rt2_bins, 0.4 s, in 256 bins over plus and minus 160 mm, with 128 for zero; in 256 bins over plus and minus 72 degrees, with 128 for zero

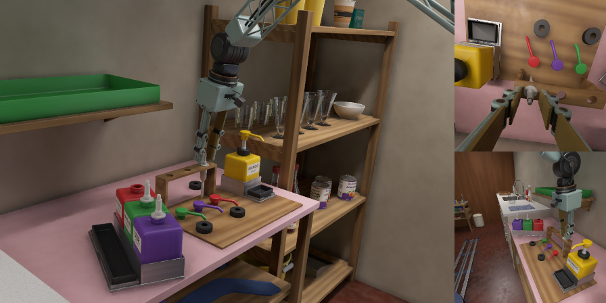R 1026 -191 166, 20 0 -98, 0 100 0, 40. Base. Camera 158 827 580, 58 -76 -29, -78 -62 7

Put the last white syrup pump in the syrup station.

0 128 128 128 128 128 128 254 128 128 128
